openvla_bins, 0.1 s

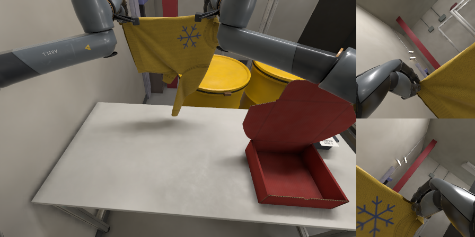R 108 -375 566, -6 -3 100, -6 -100 -3, 0, tips 16 43 121, 24 58 125, 6 58 125, -13 52 121. L -192 -354 557, -4 -1 100, 4 100 1, 0, tips 19 -44 121, 25 -60 125, 6 -58 125, -13 -53 121. Base. Head 7 46. Camera 669, 0 -70 -72

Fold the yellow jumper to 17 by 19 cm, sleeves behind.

132 127 133 129 132 132 0 128 128 128 128 128 128 128 128 128 128 128 128 130 121 138 129 131 131 0 128 128 128 128 128 128 128 128 128 128 128 128 128 128 128 128 128
